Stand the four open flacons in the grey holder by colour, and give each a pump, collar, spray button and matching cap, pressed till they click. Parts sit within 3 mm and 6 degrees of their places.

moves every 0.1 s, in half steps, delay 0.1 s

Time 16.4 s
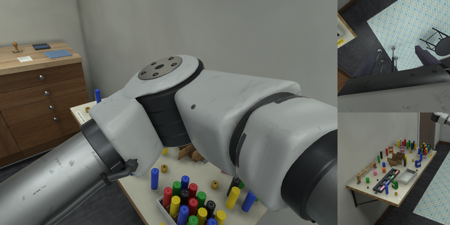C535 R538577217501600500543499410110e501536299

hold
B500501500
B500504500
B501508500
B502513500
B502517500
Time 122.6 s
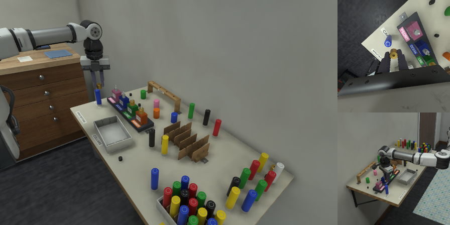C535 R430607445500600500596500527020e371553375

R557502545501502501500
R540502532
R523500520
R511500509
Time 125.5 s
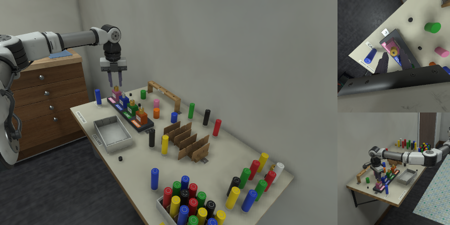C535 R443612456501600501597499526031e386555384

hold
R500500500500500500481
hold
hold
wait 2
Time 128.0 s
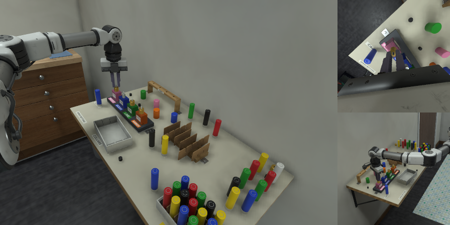C535 R443612456500600500597500526012e387555385

hold
hold
R512486492500502500527
R526472484501506501500
R551468467501512501500
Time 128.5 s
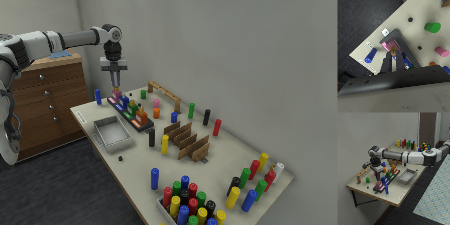C535 R444611455500600500597500526012e387555385

R573472453503516500500
R586482446503518500500e521496508
R589492443503518500500
R592500444500518500500
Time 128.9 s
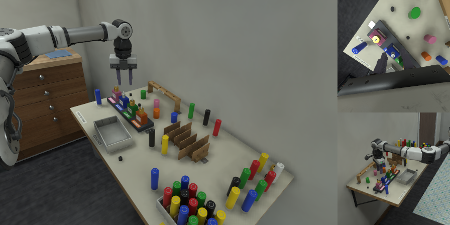C535 R461605445499600503599500513039e391552386

R592500444500518500500
R591502442503520500500
R591502442503520500500
R591500442501518499500
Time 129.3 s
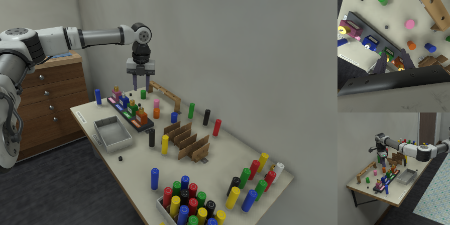C535 R481605432500600504600500499039e401551389

R591500442501518499500
R590500445503518500500
R592502444503518500500
R591502442501520499500
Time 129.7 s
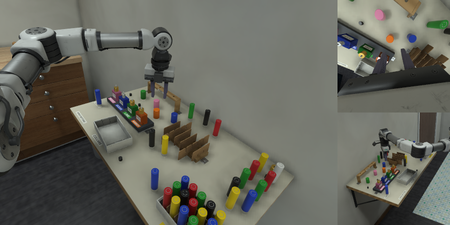C535 R500605420500600506599501486039e415550392

R591502442501520499500
R590500445501518499500
R592500444503518497500
R591500442503518497500
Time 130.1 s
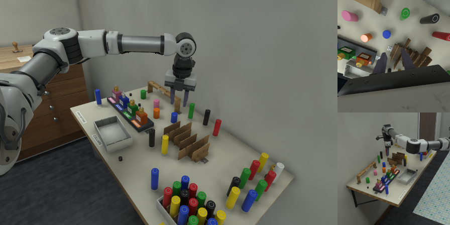C535 R520605407502600507596500472039e431550392

R591502442501518499500
R591502442503520500500
R592502444504520499500
R592500444503518497500
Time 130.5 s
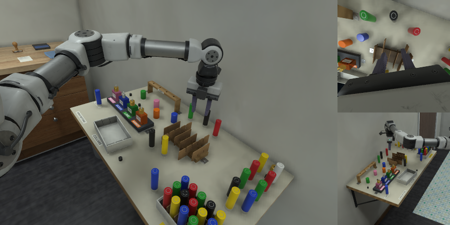C535 R540605395503600509591501458039e450550389

R591500442501518499500
R591500442501518499500
R592502444503518497500
R592506444503520497500
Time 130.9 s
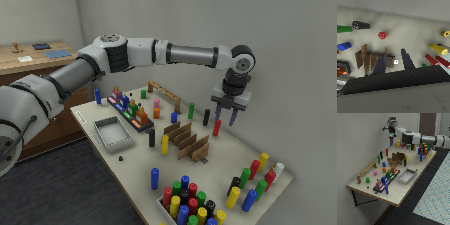C535 R560605382506599510584501446039e468551381

R591508442502520496500
R591514442502518496500
R590520445503518497500
R588530445503518497500
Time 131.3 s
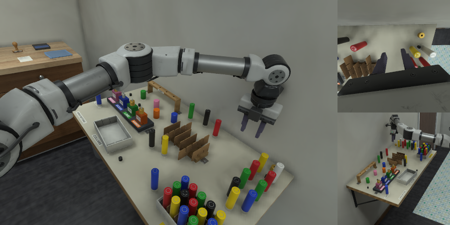C535 R580608370509599510576500435039e486554368

R583540449503518497500
R570550458503518497500
R554554467500514497500
R532546482500510497500
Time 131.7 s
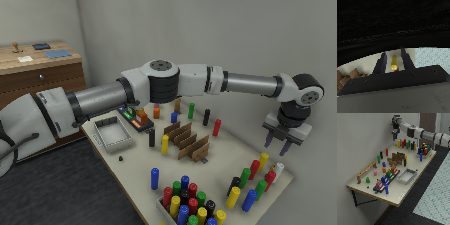C535 R596617359511599510566500425039e500560352

R515534492
R503516497
hold
R501500501
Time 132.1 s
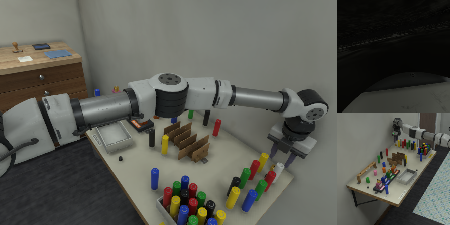C535 R599623357512599510564500423039e501562350

hold
R500500500
R499502501
R499518501
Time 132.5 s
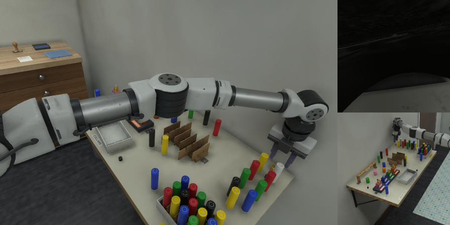C535 R599623357512599510564500423039e501563350

R497536503
R499540501
R499536501
R499528499
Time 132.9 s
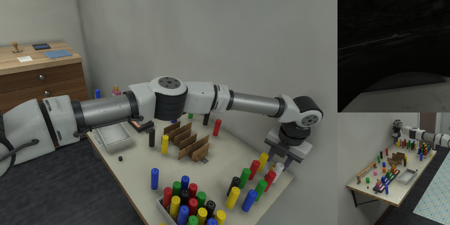C535 R599630358512599510564500423039e501566350

R500520500
R500512500
hold
R500500500
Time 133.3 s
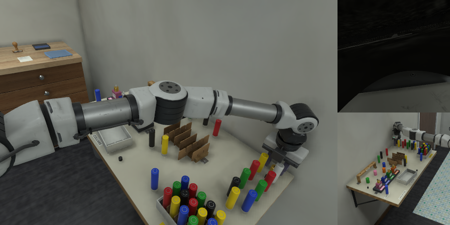C535 R599634358512599510564500423039e501568350

hold
R500500500500500500461
R500500500
hold
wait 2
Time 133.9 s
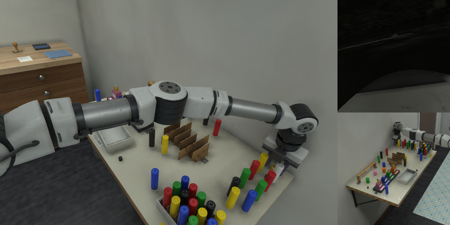C535 R599634358512599510564500423023e501568350

hold
R500496500
R499480501
R494458503
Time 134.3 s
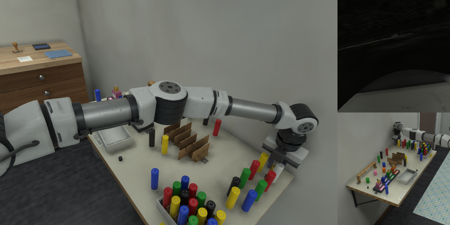C535 R599633358512599510564500423020e501567351

R481434512501498501500
R464418522501496501500
R446418533500494500500
R431430541500494500500
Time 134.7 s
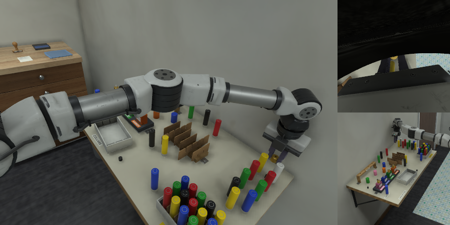C535 R595620360512599511565501424020e497560357

R420444546499494501500
R414456548499494501500e419480571
R411468551499494501500e416486565
R408480554499494501500
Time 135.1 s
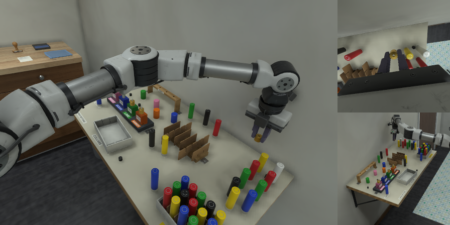C535 R576607371512599512569500427020e476552376

R407490555499494501500
R405496556499494501500
R407500555499494501500
R407500555500494500500
